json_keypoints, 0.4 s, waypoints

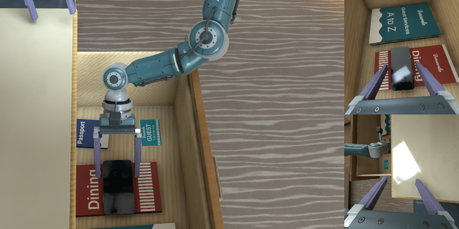R 340 -45 316, 7 42 -91, 59 -75 -30, 80. L 433 248 59, 43 42 -80, 70 -71 0, 80. Camera 986 738 1208, -53 -34 -78, -63 77 9
{"right": {"points": [331.3, -94.9, 424.7, 310.4, -7.7, 330.7, 369.8, -82.6, 301.2]}, "left": {"points": [382.1, 197.6, 155.4, 468.5, 212.3, 59.4, 398.5, 283.7, 59.4]}}

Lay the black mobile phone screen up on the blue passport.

{"right": {"points": [331.3, -95.0, 424.4, 310.5, -7.7, 330.4, 369.8, -82.7, 300.9]}, "left": {"points": [389.0, 206.0, 117.7, 476.4, 222.5, 22.8, 405.7, 293.3, 22.8]}}
